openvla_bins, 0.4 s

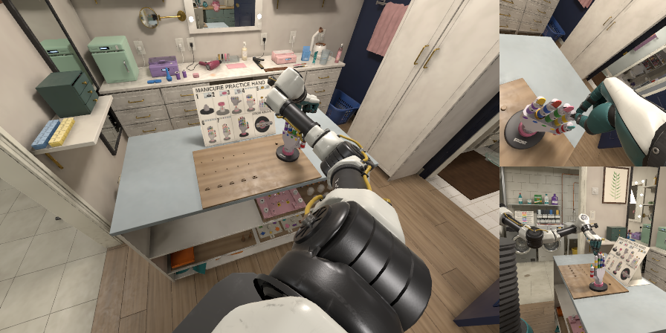R 224 -207 787, 15 65 74, 74 -57 35, 0, tips 15 39 123, 17 51 125, 7 45 63, -10 43 56, -22 42 51. Base. Head -48 46. Camera 677, 1 -69 -73

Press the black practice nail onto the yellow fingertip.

128 126 126 128 128 128 0 128 128 128 128 128 128 128 128 128 128 128 128 128 128 128 128 128 128 128 128
